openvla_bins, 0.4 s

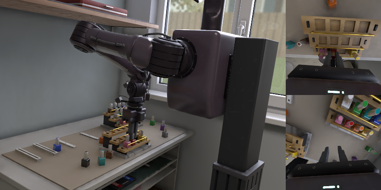R -16 99 1425, -9 98 18, 10 -17 98, 29. L -46 178 1174, -9 98 18, 58 -10 81, 13. Base. Camera 470, 9 -98 -18

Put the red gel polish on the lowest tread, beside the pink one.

128 128 128 128 128 128 67 128 128 128 128 128 128 54 128 128 128
